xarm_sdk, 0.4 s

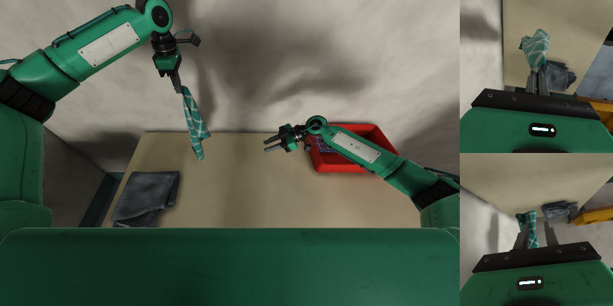R 559 -167 265, 4 77 -63, -100 6 0, 32. L 645 184 491, 0 -3 -100, -100 0 0, 3. Base. Head 0 54. Camera 130 -1 816, 58 0 -82, 0 -100 0
right.set_servo_cartesian([558.8, -166.8, 264.6, 179.8, 50.7, -93.4])
right.set_gripper_position(250)
left.set_servo_cartesian([644.6, 184.4, 490.9, 179.8, -1.6, -89.7])
left.set_gripper_position(23)
base.move(0.0, 0.0, 0.0)
head.move(0.0, 54.5)

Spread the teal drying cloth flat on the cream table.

right.set_servo_cartesian([548.6, -173.1, 270.1, 179.9, 54.6, -93.3])
left.set_servo_cartesian([592.2, 154.1, 521.7, 179.4, -2.2, -89.6])
left.set_gripper_position(15)
base.move(0.0, -0.1, 0.0)
head.move(-0.1, 54.5)
